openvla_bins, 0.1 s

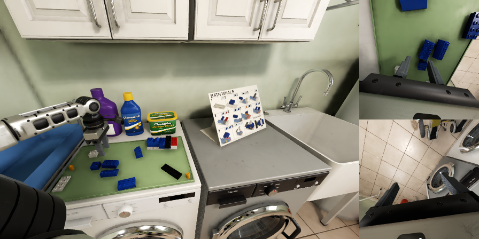R 377 248 56, 0 88 48, -81 -28 52, 110. L -333 131 578, 1 88 48, 13 47 -87, 43. Base. Head 36 29. Camera 1332, 0 -88 -48

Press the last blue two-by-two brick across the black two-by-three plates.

128 128 128 128 128 128 255 119 136 125 128 126 128 101 128 128 128 128 128
